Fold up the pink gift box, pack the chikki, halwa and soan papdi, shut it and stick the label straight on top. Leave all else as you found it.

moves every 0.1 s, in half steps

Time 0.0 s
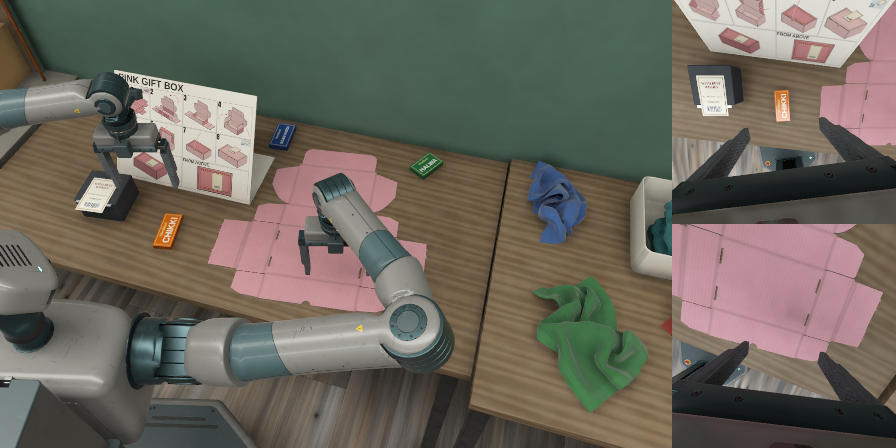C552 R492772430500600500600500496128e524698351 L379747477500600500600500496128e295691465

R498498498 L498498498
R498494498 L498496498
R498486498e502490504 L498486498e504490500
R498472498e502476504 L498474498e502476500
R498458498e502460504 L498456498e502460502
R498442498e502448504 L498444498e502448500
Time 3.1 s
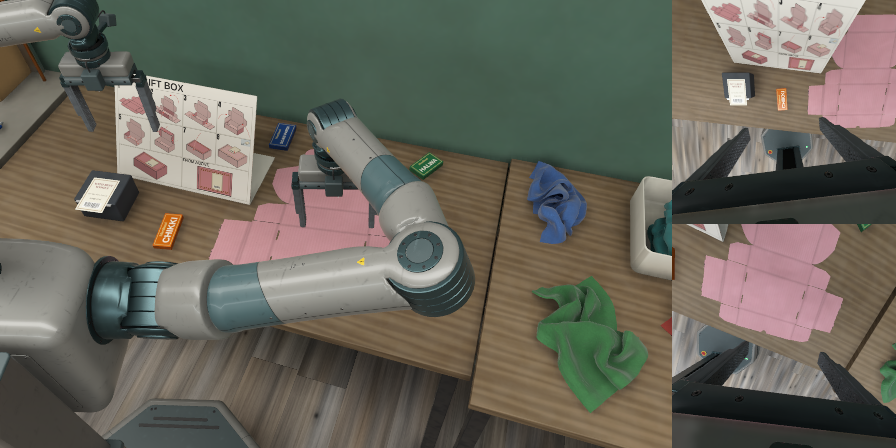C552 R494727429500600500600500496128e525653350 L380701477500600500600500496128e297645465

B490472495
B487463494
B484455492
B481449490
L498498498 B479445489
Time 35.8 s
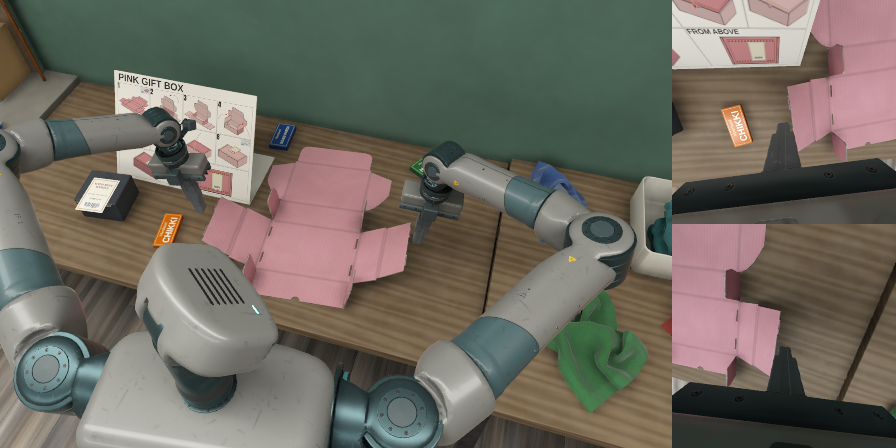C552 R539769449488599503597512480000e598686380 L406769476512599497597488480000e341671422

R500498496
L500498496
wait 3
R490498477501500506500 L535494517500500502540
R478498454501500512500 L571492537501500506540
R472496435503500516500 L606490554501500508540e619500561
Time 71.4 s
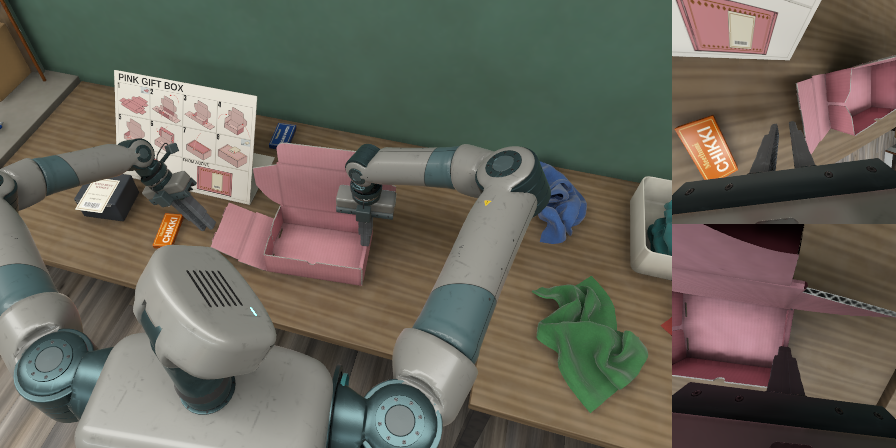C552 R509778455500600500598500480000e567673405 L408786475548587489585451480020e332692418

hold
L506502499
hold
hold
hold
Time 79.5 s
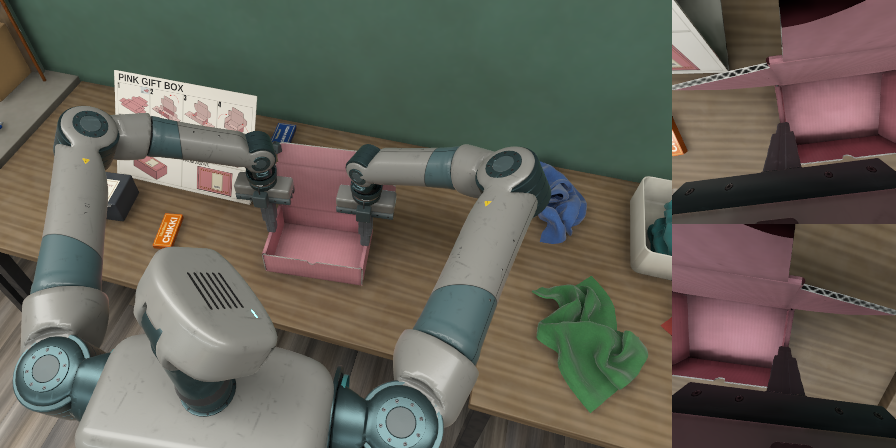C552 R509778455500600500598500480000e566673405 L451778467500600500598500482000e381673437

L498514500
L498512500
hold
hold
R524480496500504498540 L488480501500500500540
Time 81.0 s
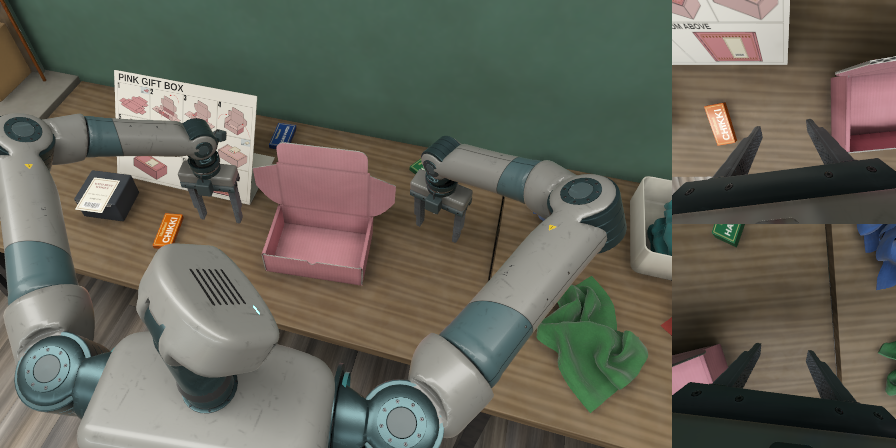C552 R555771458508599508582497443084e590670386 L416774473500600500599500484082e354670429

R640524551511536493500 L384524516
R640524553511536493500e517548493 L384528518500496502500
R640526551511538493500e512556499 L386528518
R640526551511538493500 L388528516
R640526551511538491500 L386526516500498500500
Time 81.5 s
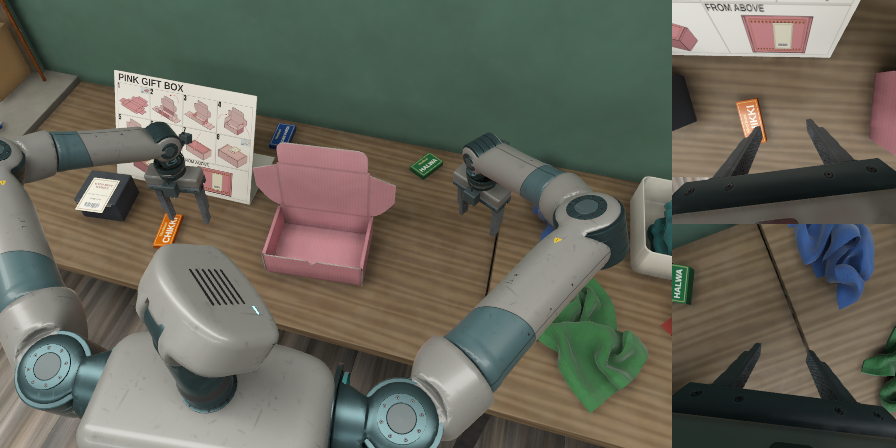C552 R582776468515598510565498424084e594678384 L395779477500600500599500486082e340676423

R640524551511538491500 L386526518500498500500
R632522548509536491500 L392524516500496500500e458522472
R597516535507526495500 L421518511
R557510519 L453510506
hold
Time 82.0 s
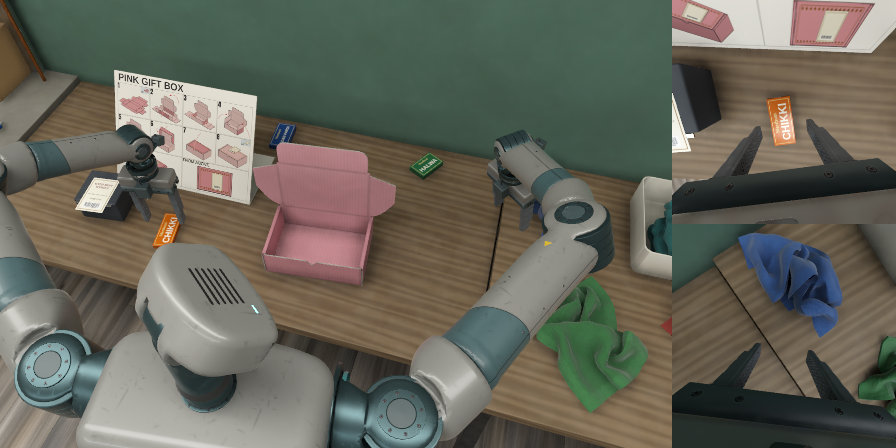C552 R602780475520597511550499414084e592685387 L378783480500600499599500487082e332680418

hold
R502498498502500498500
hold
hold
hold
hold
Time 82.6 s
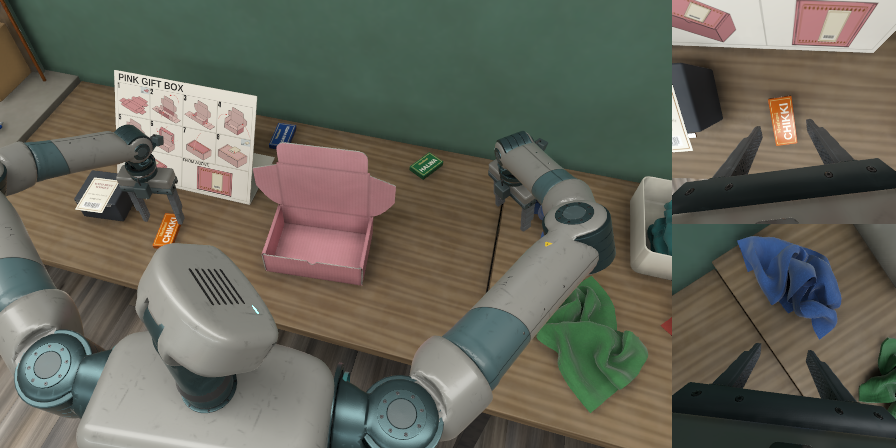C552 R603780475521597512550500413084e592686387 L378783480500600500599500488082e332680418

L498498496
hold
hold
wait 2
L498520498
L498540496
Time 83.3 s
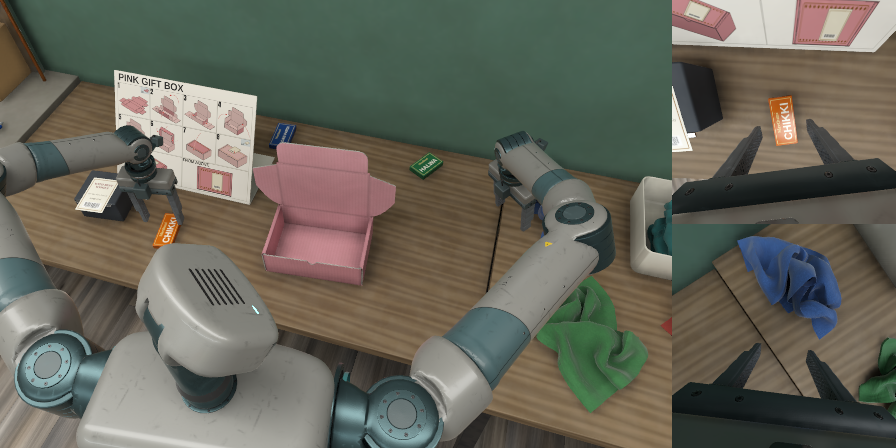C552 R603780475521597512550500413084e592686386 L378785480500600500599500488082e331680417

L496554496502502500500
L498554496
L498550496
L500544496
L500532498
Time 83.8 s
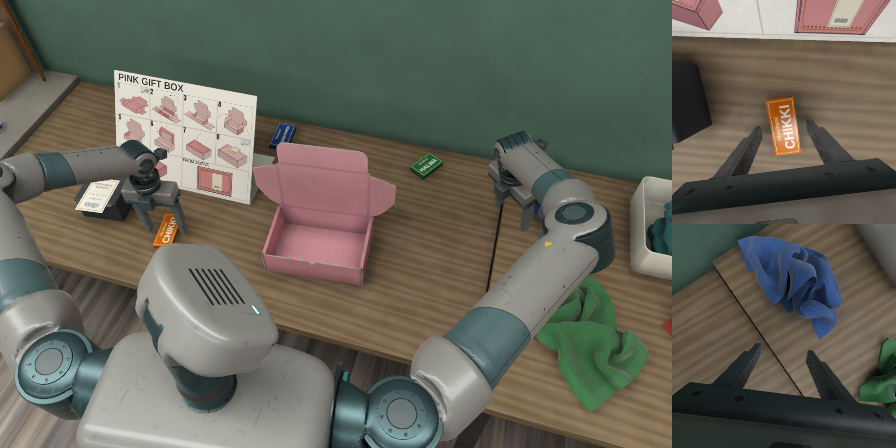C552 R603780475521597512550500413084e592686387 L377795479500600500599500487082e332686419

hold
hold
L500500498500500500496
hold
L500498498500500500496
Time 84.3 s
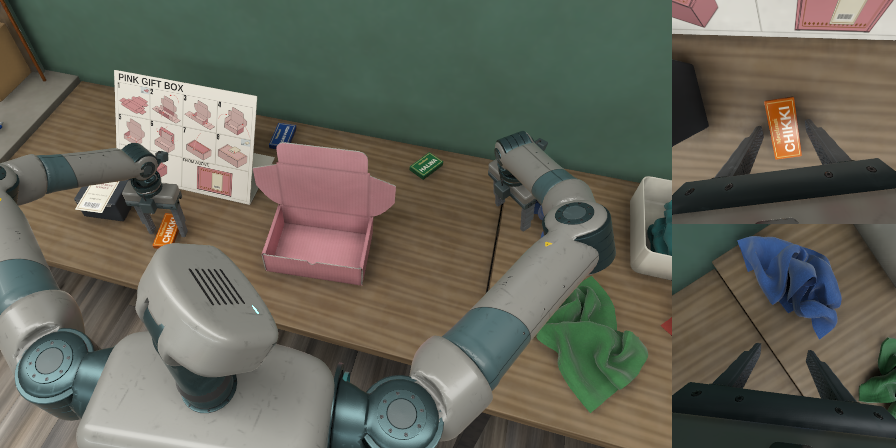C552 R603780475521597512550500413084e592686386 L377796479500600500599500487074e333687419

hold
L500498498500500500496
hold
L500496498500500500496
Le508496505
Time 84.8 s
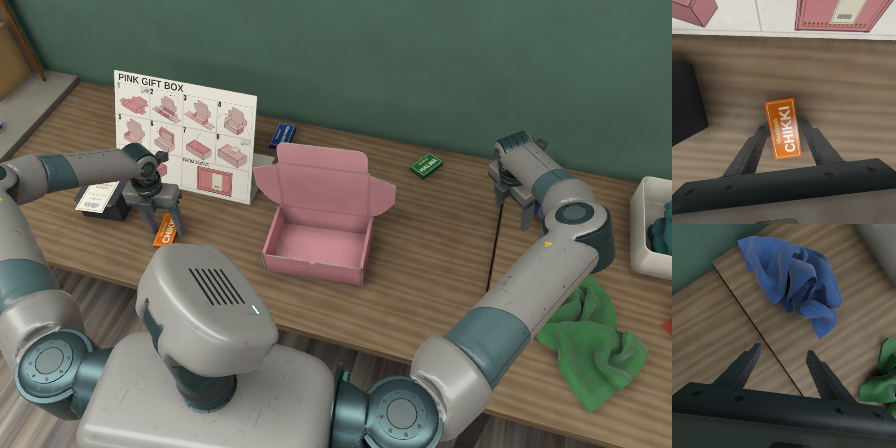C552 R603780475521597512550500413084e592686386 L377796479500600500599500487066e333687419

L500498498500500500496
L500498498
L498498498500500500496
hold
L498498498500500500496
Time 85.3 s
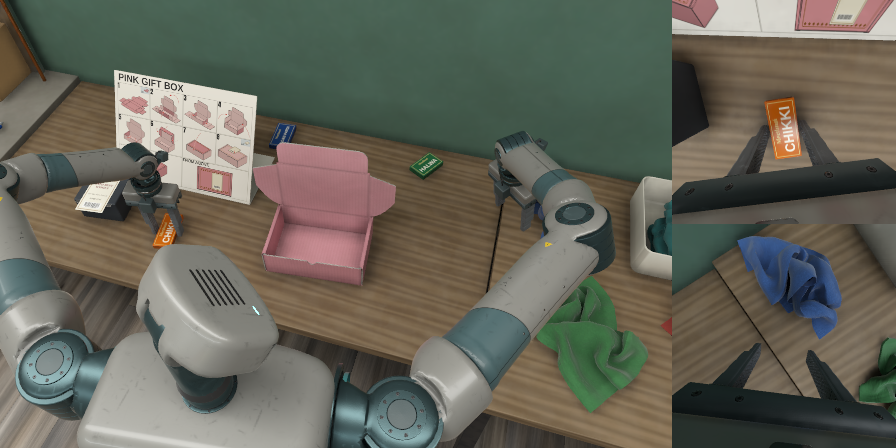C552 R603780475521597512550500413084e592686386 L377796479500600500599500487054e333687419

hold
L500498498500500500496
hold
L500498498500500500496
hold
L500498498500500500496
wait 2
L514462495
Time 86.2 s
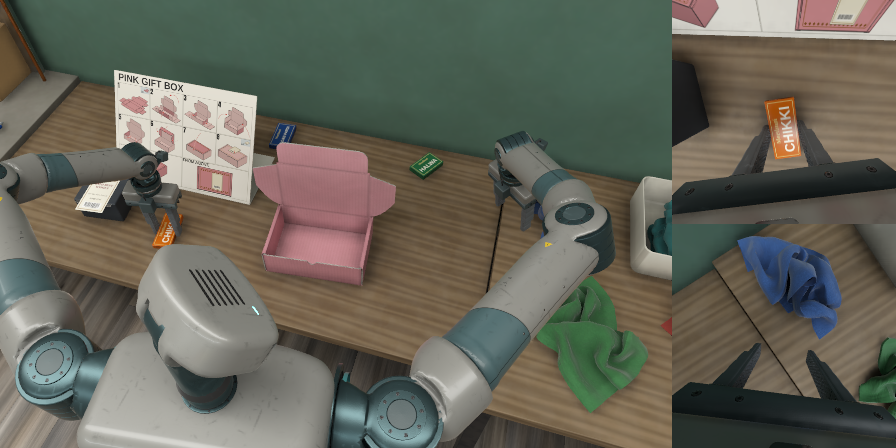C552 R603780475521597512550500413084e592686386 L377796479500600500599500487049e333687419

L533430491
L566416486e517456510
R500496496 L596428479500502500500e538458524
L619446473e555466535
L631458472500504500500e567470540
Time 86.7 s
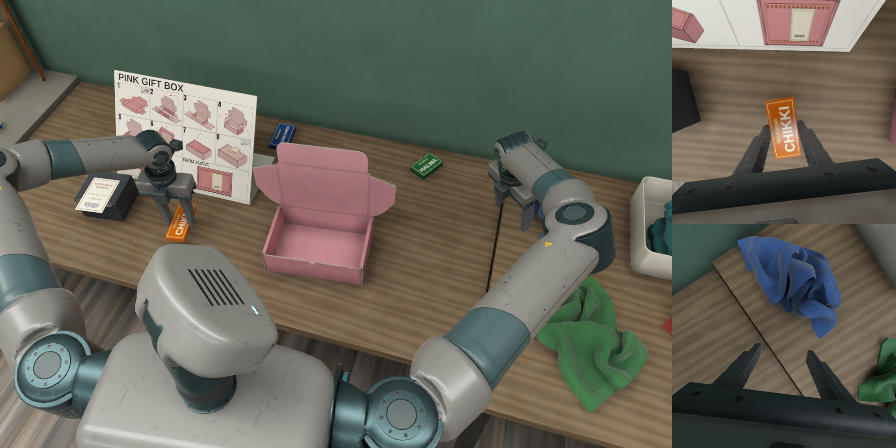C552 R603780475521597512550500413084e592685386 L392784476500600500599500486049e337680421

L633460472
L633462470
L633462470500502500500
L635462470500502500500e585480540
L635462470500504498500e595478541
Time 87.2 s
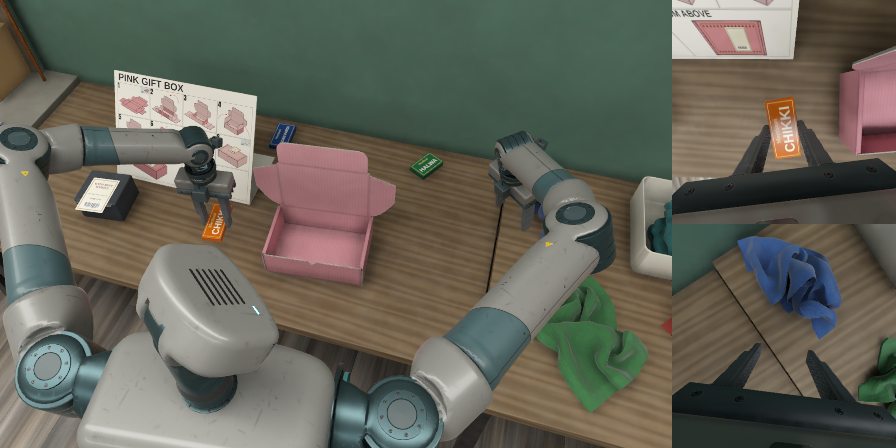C552 R603780475521597512550500413084e592685386 L418777471499600500599501485049e351675428

L635462470e597476537
L635462470
L635464470500504500500
L635470474
L635482478e616500529
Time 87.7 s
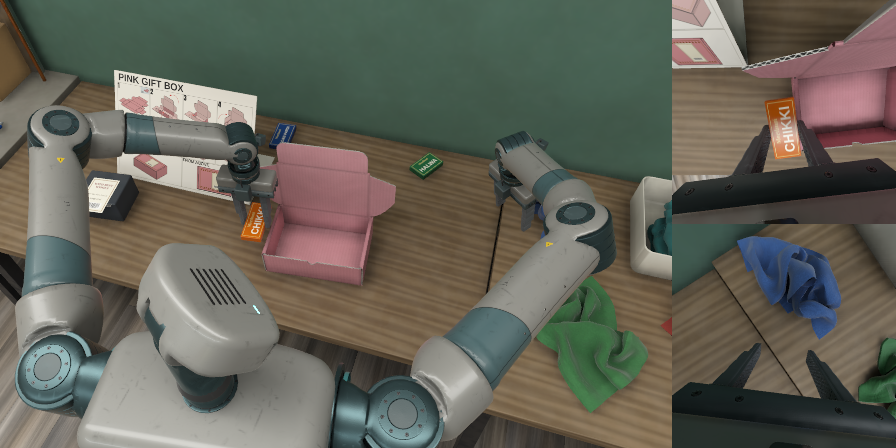C552 R603780475521597512550500413084e592685386 L444770465499600500598501482049e369670434

L633506490500502498500e622514527
L623526499500504498500
L590528504
hold
hold
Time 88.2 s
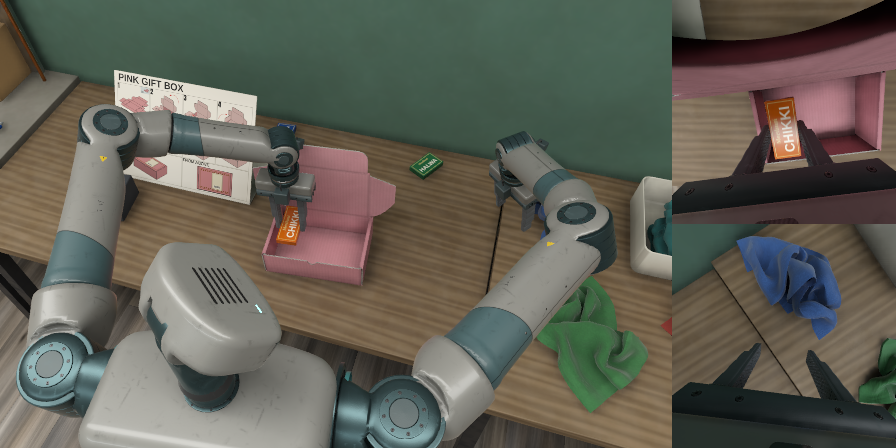C552 R603781475521597512550500413084e592685386 L463774465499600500598501481049e389673438

L502500498
hold
hold
hold
hold
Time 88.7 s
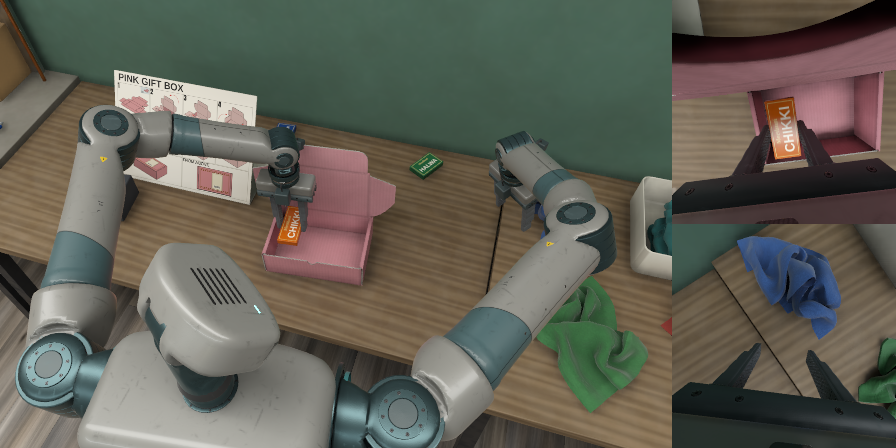C552 R603780475521597512550500413084e592685386 L464774465500600500598500481049e389674438

hold
L496498500
hold
L496498500
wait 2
L496534496500498500500
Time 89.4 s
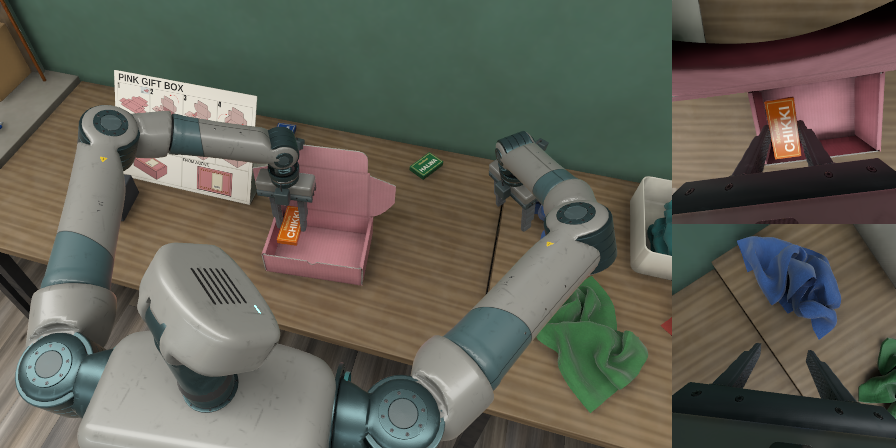C552 R603780475521597512550500413084e592685386 L463774465500600500598500481049e389674438

L496568496
L496598496e517566508
L498602498e520566506
L498588498e522558506
L498568498
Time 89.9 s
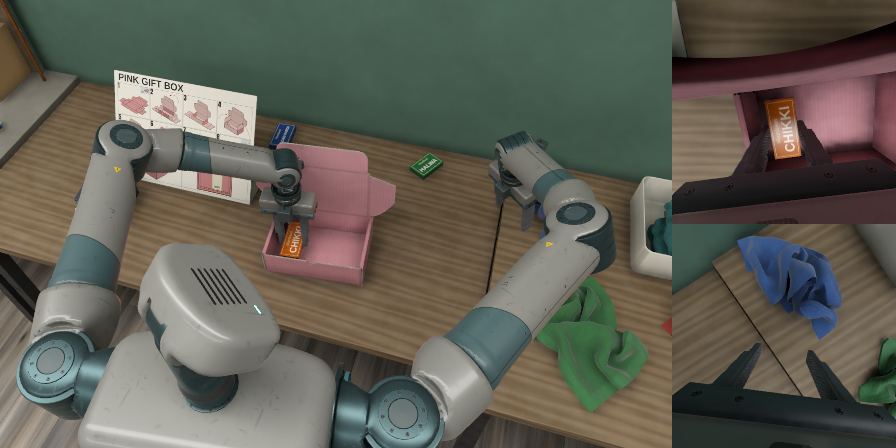C552 R603780475521597512550500413084e592686386 L463792465500600500598500481049e392684439

L498542498
L498522498500500500510
L498508498500500500506
hold
hold
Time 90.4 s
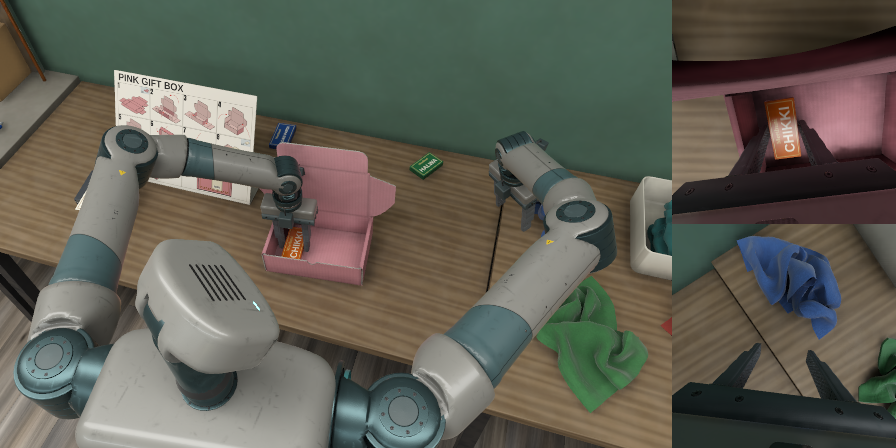C552 R603780475521597512550500413084e592685387 L463796465499600500598500481055e393687439

hold
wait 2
L498454500
L496408498
L490370497e472420493
L473362490e461416490
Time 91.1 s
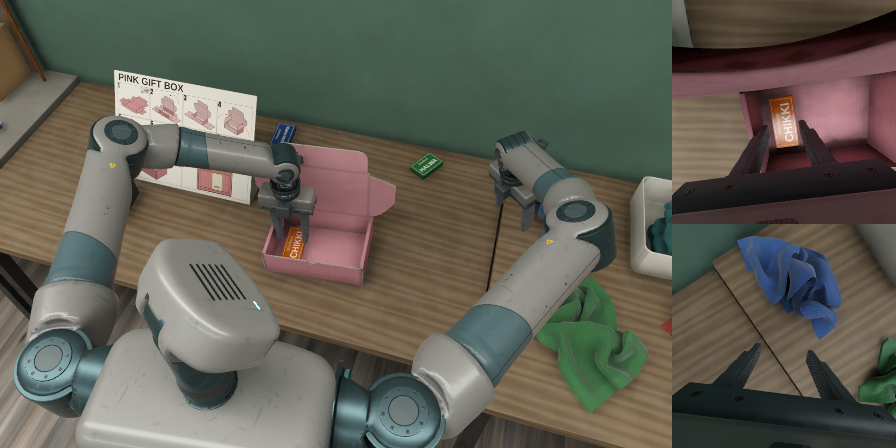C552 R603780475521597512550500413084e592685387 L463783465500600500598500482055e390681439

L440388478e431422484
L404420469500500500500
L375452461
L361470455500500500515
L358478453e365480458
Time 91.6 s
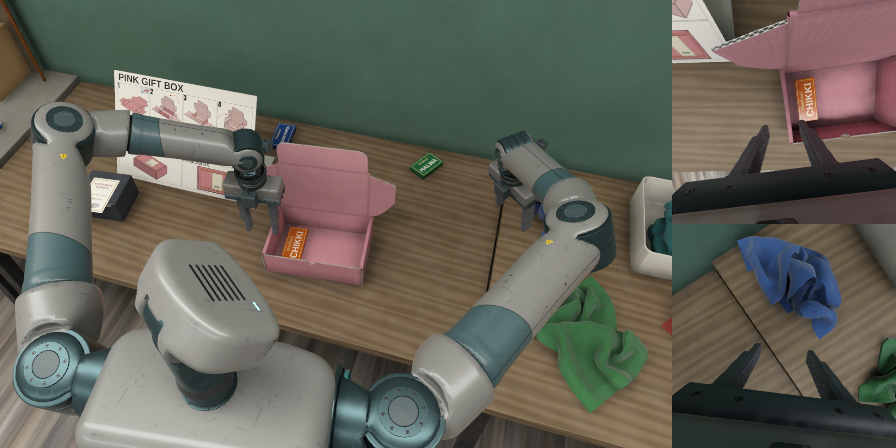C552 R603780475521597512550500413084e592685387 L443770459500600501598500481068e371669435

L356482451e370486452
L356484451e371486444
L356484451e369492436
L356484451e370494428
L356484451e371500420
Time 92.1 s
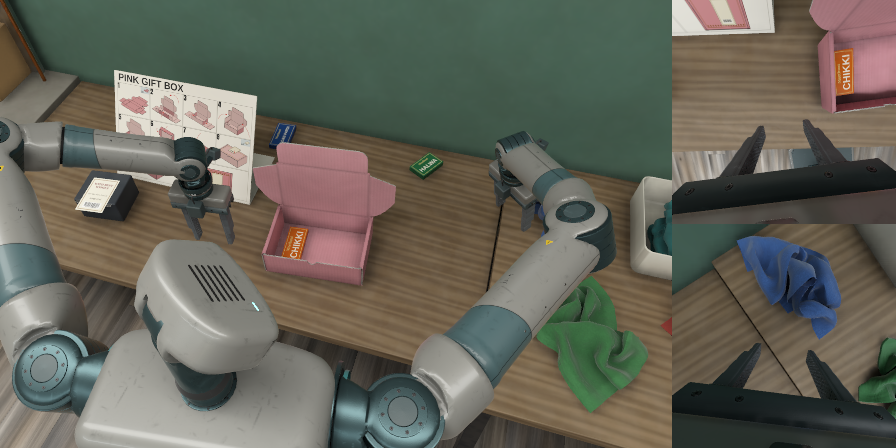C552 R603780475521597512550500413084e592685387 L416767451500600501598500481070e345666424

L356484451e373504412
L364484454e382518411
L401488465e414520432
L442494479
L477496490
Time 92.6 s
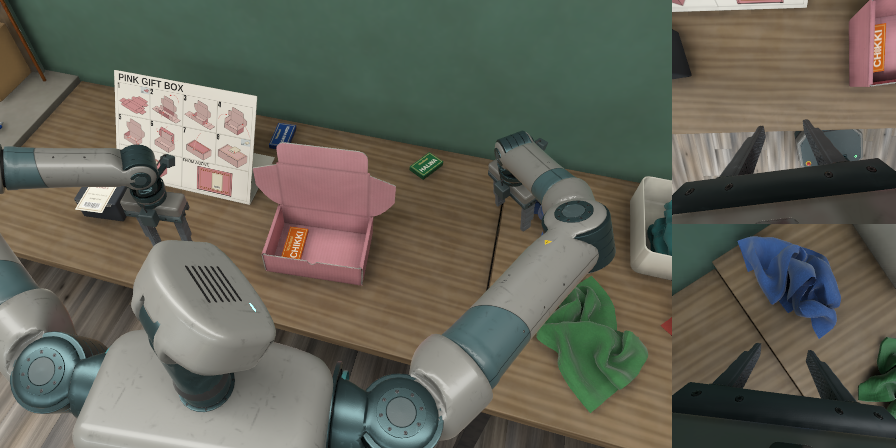C552 R603780475521597512550500413084e592685387 L395765444500600501598500481070e323668409

hold
hold
hold
B501500501
B507502508
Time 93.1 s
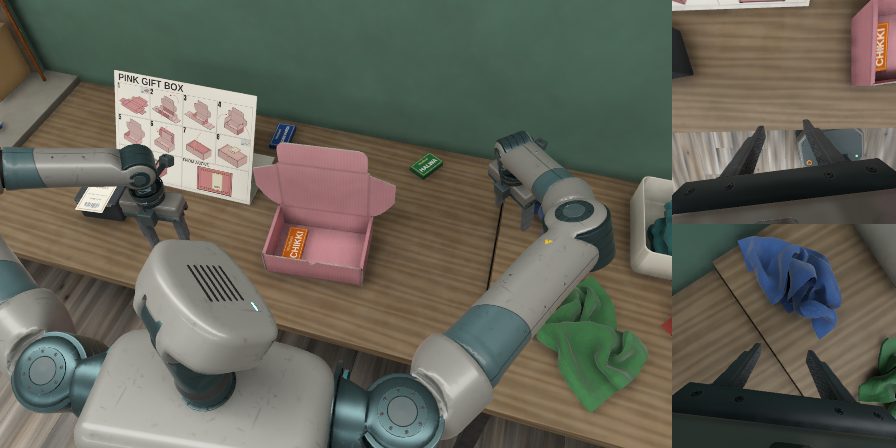C552 R603780476521597512550500414084e592685387 L394764444500600500598500482070e323668408

B518506520
B530510534
B540514544
B544515550
B543515549
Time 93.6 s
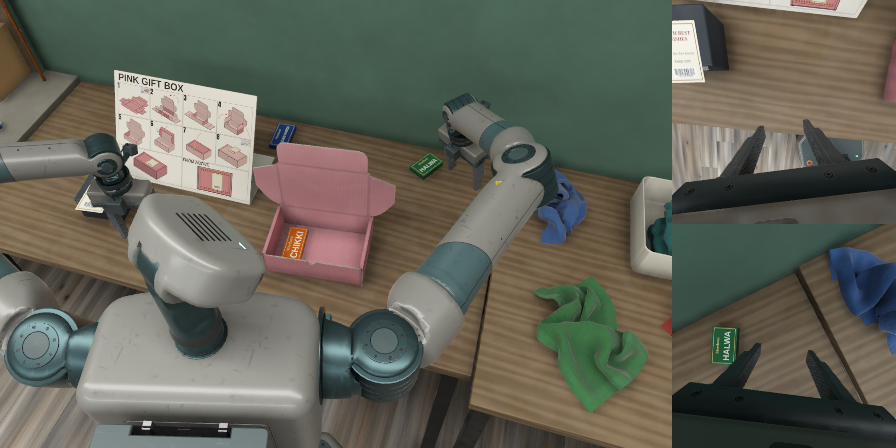C552 R573781514519597514562500422084e577685420 L372765454500600500600500496070e308668408

B537513543
B528510532
B515505518
L505496494500500500500
hold
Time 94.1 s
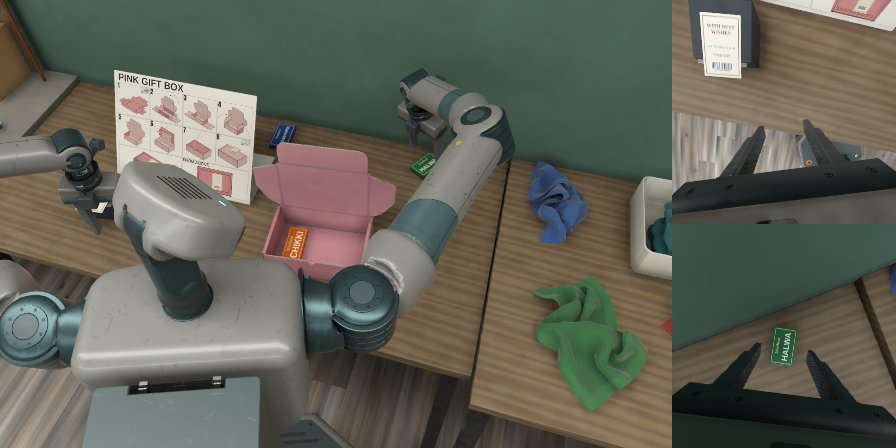C552 R555780533518597516568499426084e564684444 L358765457500600500600500504070e296668406

L504496496
hold
hold
hold
hold
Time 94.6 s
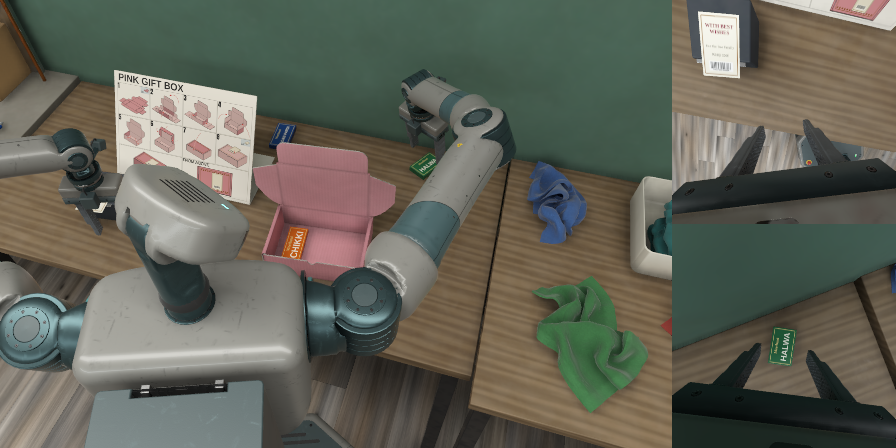C552 R555781533518597516568500427084e563685444 L358765457500600500600500504070e296669406

hold
hold
hold
hold
hold
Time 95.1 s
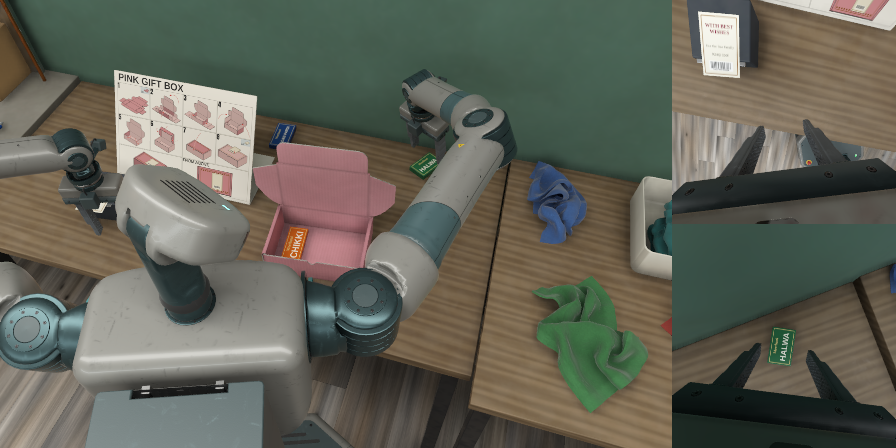C552 R555780533518597516568500427084e564685444 L359765457500600500600500503070e296668406

hold
R500502498
R502522504
R505548510500502500500
R505562512
R503566508
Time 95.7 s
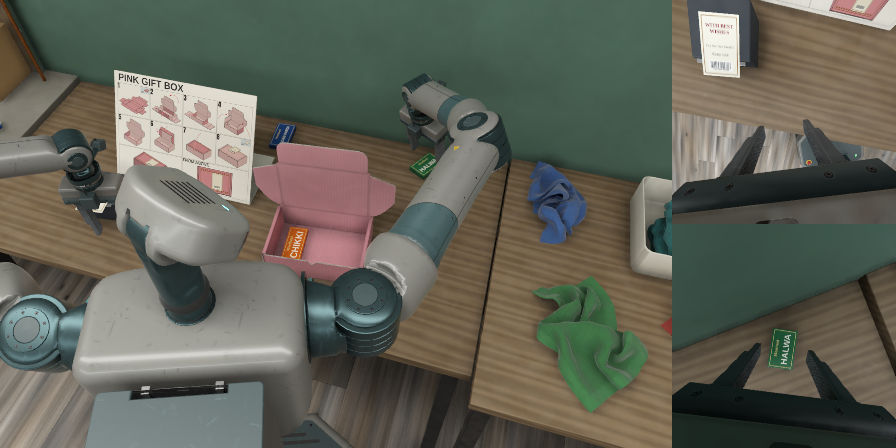C552 R555786534518597516567500426084e561689445 L359765457500600500600500504070e296668406

R502558504
R500550500502500500500
R500536498
hold
hold
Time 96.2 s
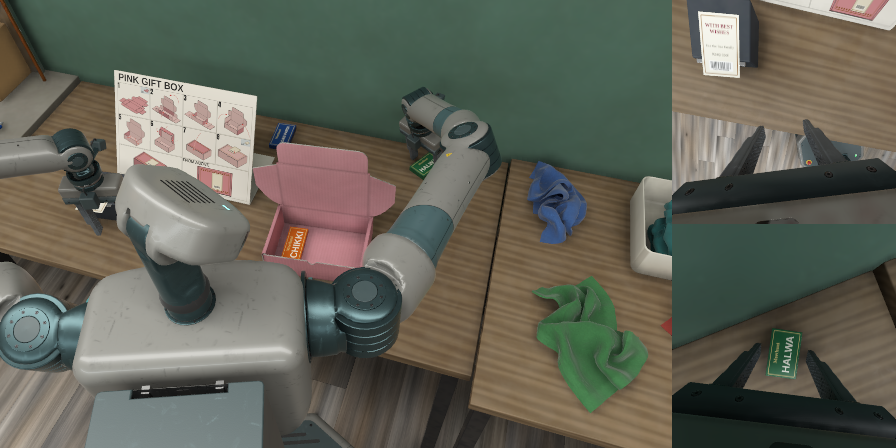C552 R556795535518597516567500426084e559695447 L359765457500600500600500503070e296668406

R500500498500500500496
hold
R500496496500500500496
hold
R500496498500500500496
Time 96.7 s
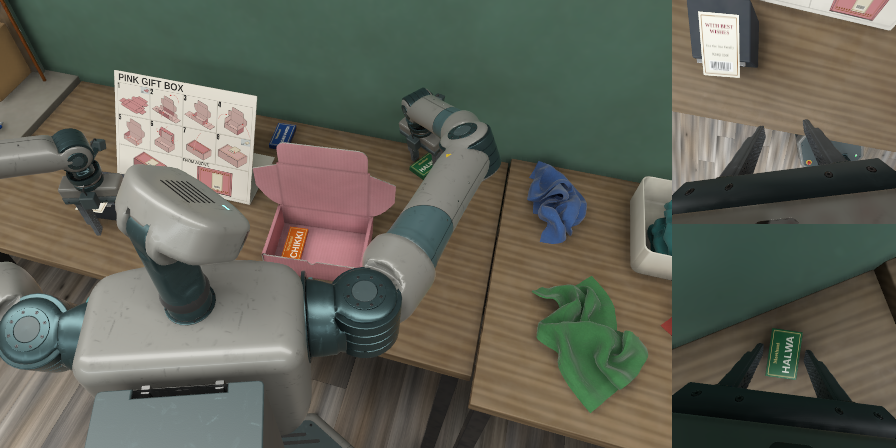C552 R556796535518597516567500426076e559696447 L359765457500600500600500504070e296668406

R500498498
R500498498500500500496
hold
R498498498502500500496
hold
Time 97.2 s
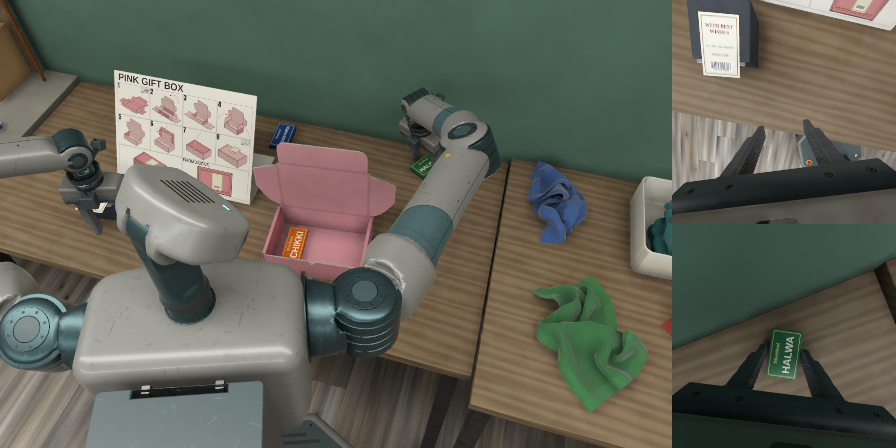C552 R556796535518597516567500426064e559696447 L359765457500600500600500504070e296668406

R500498498500500500496
hold
R500496496500500500496
hold
R500496496500500500496
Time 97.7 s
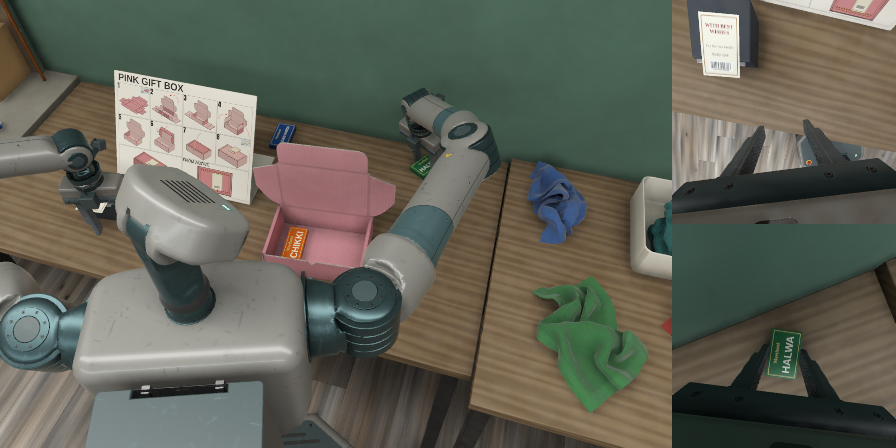C552 R556796535518597516567500426056e559696446 L359765457500600500600500503070e296668406

R500498498
hold
hold
R500498498500500500496
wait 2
R502458482500498500500e519470490
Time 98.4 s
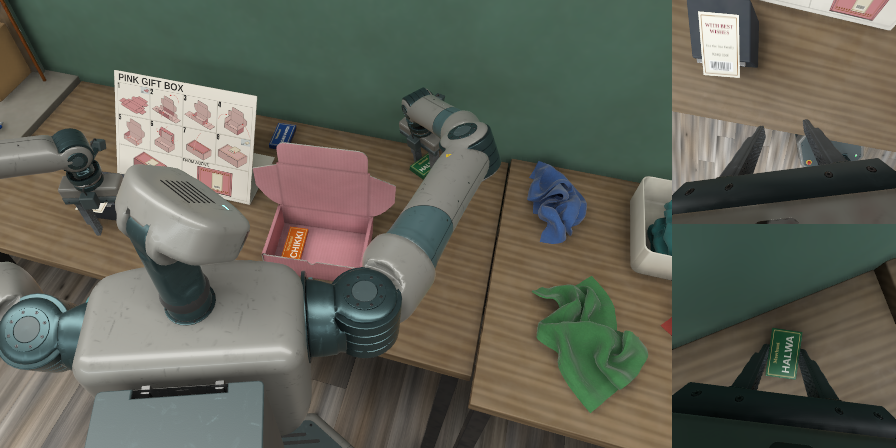C552 R556796535518597516567500426054e559696447 L359765457500600500600500504070e296668406

R505424462500496500500e547440474
R512408429502492500500e581418449
R518420393500488500500
R522438369500484500500
R523450359498484502500
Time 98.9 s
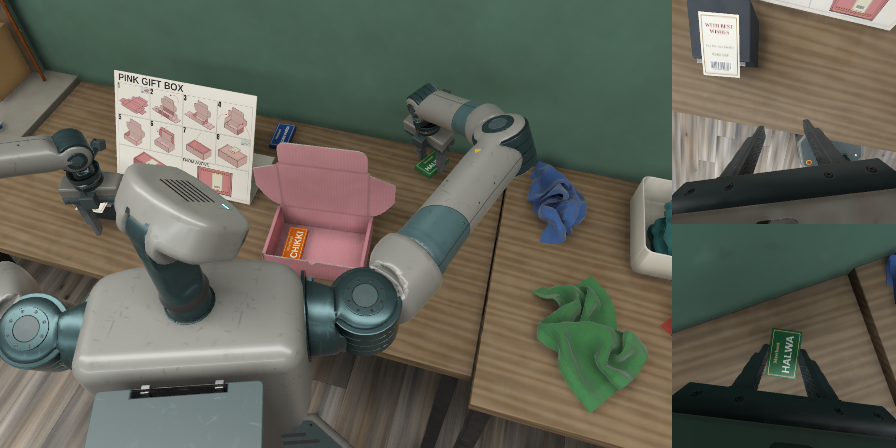C552 R558782522517597518571500430054e574683436 L359765457500600500600500504070e296668406

R521454355498482502500
R519454355498482502500e601490387
R515454353498482500500
R505456354498482500500
R491462355498482500500
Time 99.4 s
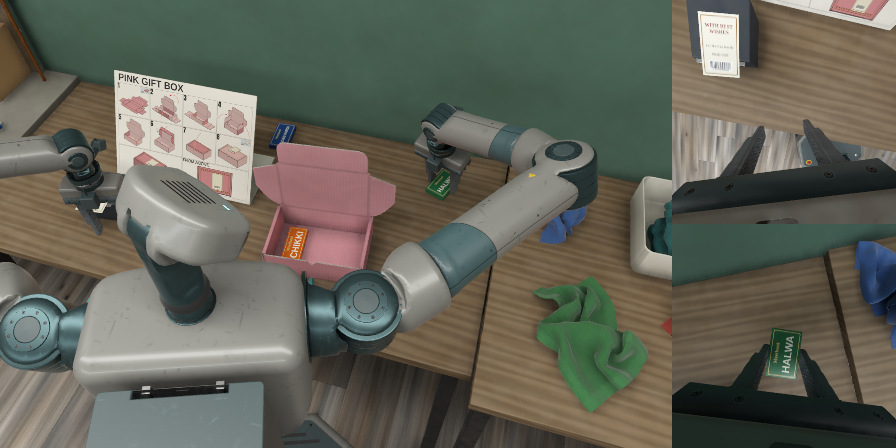C552 R561774495515597520579501439054e594679413 L359765457500600500600500503070e296669406

R475468353498482500500
R465474354498482500500
R459476354498482500500e540510417
R453476357498482500500e535510423
R444478362498482500500e528508436
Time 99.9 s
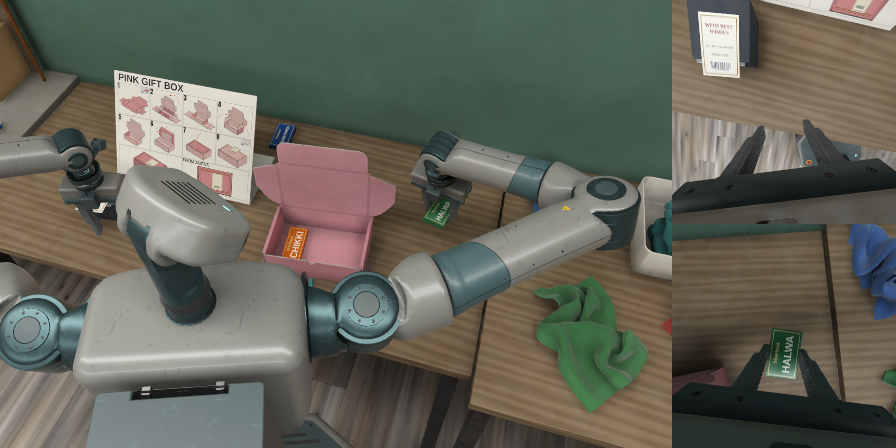C552 R554769467512597521586500449054e604681394 L359765457500600500600500504070e296669406

R422486389498482500500e510502481
R395494420498480500500e484488539
R371502462498480500500e457480597
R358508491498480500500e432474634
R353512509500482502500e412476649
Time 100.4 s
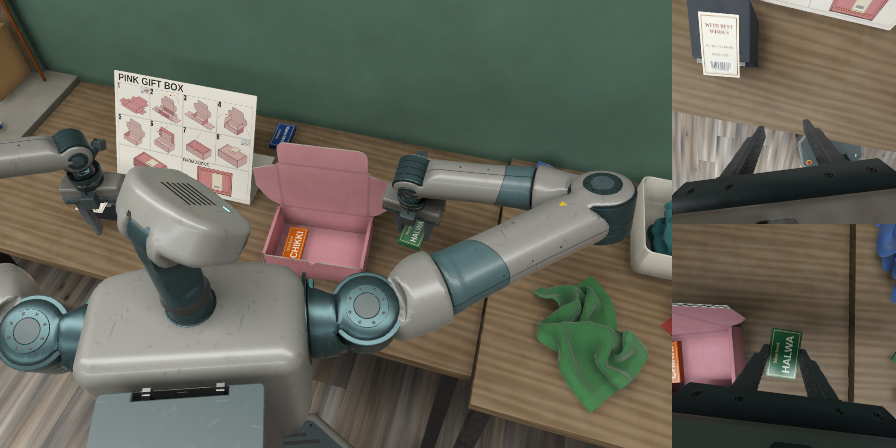C552 R535768454510597522592499460054e601680401 L359765457500600500600500504070e297669406

R350512517500482502500e400480652
R350514517500482502500e388484649
R348514516500482502500e379494642
R348514518500482502500e374500631
R348514518500482502500e369504621
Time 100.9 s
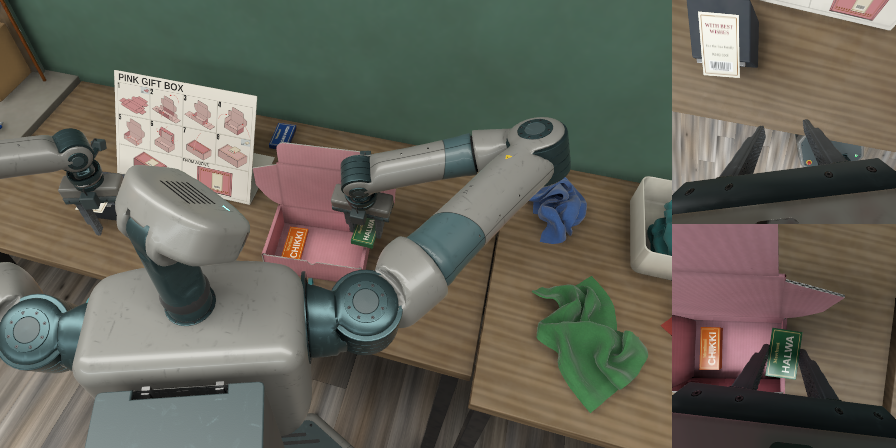C552 R506771458508597523596499471054e580677430 L359765457500600500600500503070e296669406

R350514519500482502500e366506608
R358512517500482502500e371506593
R395510511
hold
R476500500
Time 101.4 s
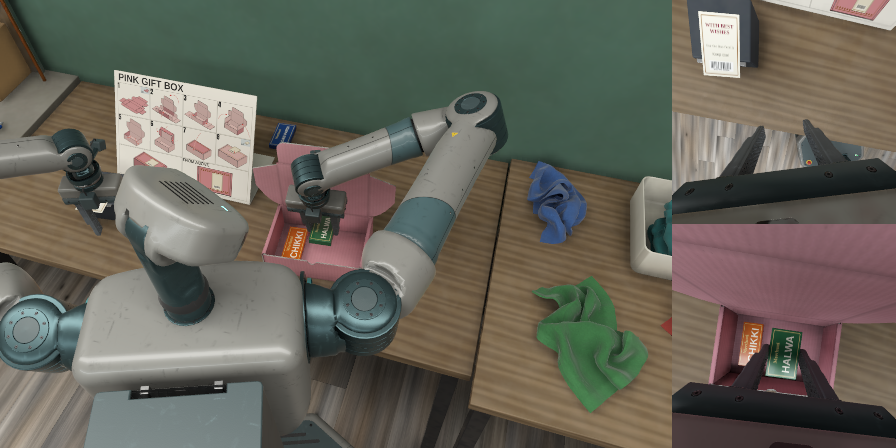C552 R482773462505597523598500481054e558678447 L358765457500600500600500503070e296669406

hold
R500498498
hold
R500504500
R498534498
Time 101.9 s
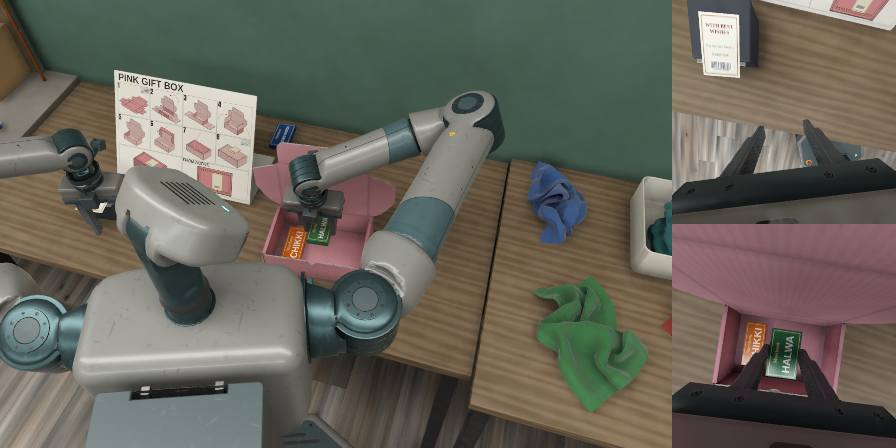C552 R481774462504597523598500481054e558678447 L358765457500600500600500504070e296669406

R496568496502500500500
R498594496e481570514
R498602498e479570512
R500590498e481562508
R500570496
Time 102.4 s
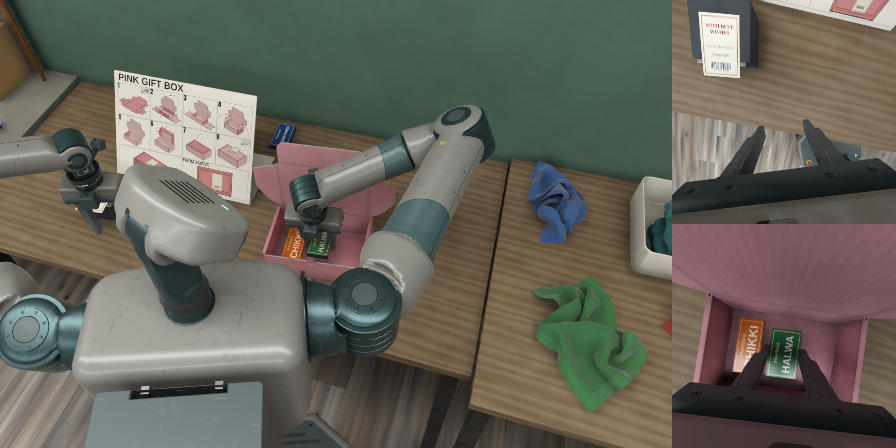C552 R481789462505597524598500481054e555689449 L358765457500600500600500504070e296668406

R494542497
R486520499
R478506502
R474500504
R478498502
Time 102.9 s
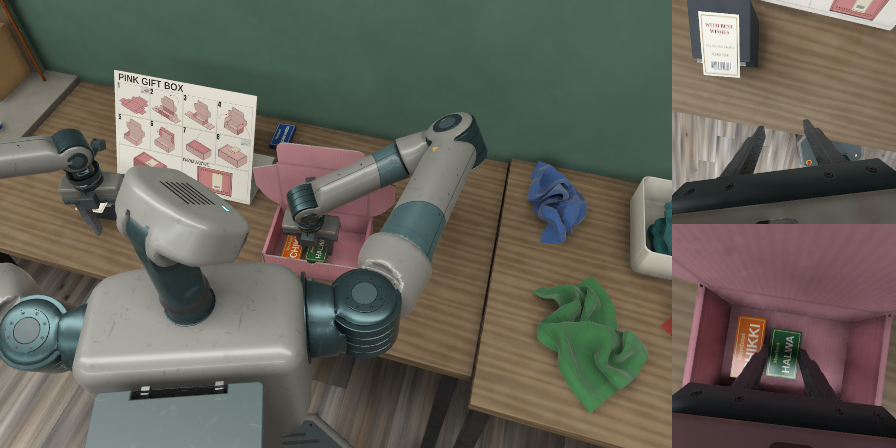C552 R478795462504597524598500481054e552693451 L358765457500600500600500504070e296669406

R486498501500502500510
R496498500500502500506
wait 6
R502500498
hold
hold
